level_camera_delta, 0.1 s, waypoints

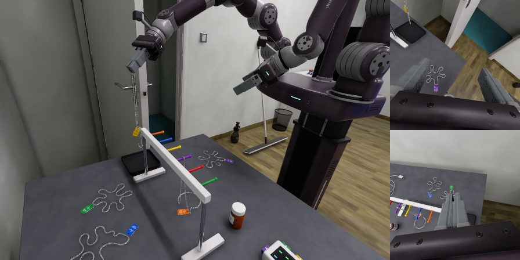R -196 114 661, -44 62 -65, -83 0 56, 3. L 179 158 701, -62 63 46, 46 -18 87, 94. Base. Camera 1292, 3 44 90, 100 -6 0

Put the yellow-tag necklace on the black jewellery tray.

R501500500500499500503 L500500500500500500500 B500499500
